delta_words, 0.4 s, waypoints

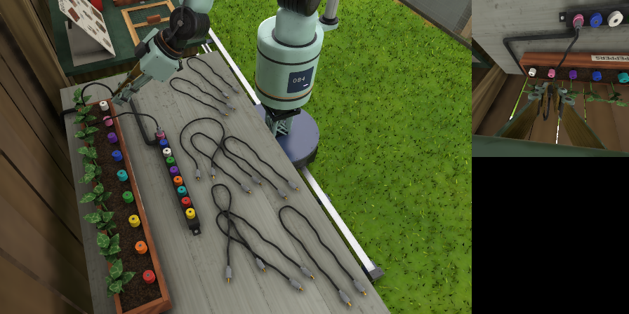R -368 723 816, -72 68 -8, 18 7 -98, 13. Camera 930, 0 79 62, 100 0 0

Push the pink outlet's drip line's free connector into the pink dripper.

R left 37 down 20 away 1 tipnear 5 ccw 6 tipleft 4 close 13
